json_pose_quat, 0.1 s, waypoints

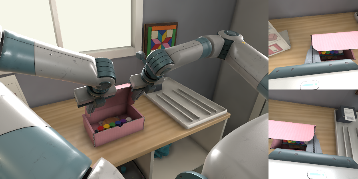R 614 -37 144, 60 1 -80, -1 -100 -2, 2. L 606 168 144, 60 3 -80, 8 -100 2, 2. Base. Camera 13 301 534, 78 -43 -46, -48 -88 1
{"right": {"position": [0.614, -0.037, 0.144], "rotation": [0.006, -0.948, 0.008, -0.317], "gripper": 0.002}, "left": {"position": [0.606, 0.168, 0.144], "rotation": [0.001, -0.947, -0.043, -0.318], "gripper": 0.002}, "base": [0.000, 0.000, 0.000]}

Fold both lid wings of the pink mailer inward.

{"right": {"position": [0.607, -0.038, 0.134], "rotation": [0.009, -0.941, 0.011, -0.337], "gripper": 0.000}, "left": {"position": [0.598, 0.167, 0.134], "rotation": [0.001, -0.941, -0.043, -0.336], "gripper": 0.000}, "base": [0.000, 0.000, -0.001]}
